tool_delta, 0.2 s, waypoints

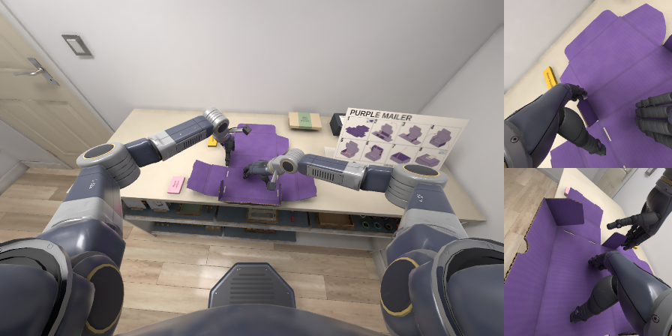R 22 640 393, -3 100 2, -88 -3 47, 96, tips 15 -13 122, 21 107 124, 4 107 125, -13 108 121, -28 105 102. L -102 583 496, -3 96 -28, -7 -29 -96, 96, tips 15 14 122, 21 -108 123, 4 -104 126, -12 -110 120, -28 -107 100. Base. Head 0 54. Camera 654, 0 81 59, 100 0 0

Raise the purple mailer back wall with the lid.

R501497520504501500494t502510503i500500500m497507500r500500499l500500500 L500516501498500500498t501500499i500499499m500503501r500500500l500499499 B500500500 E500499
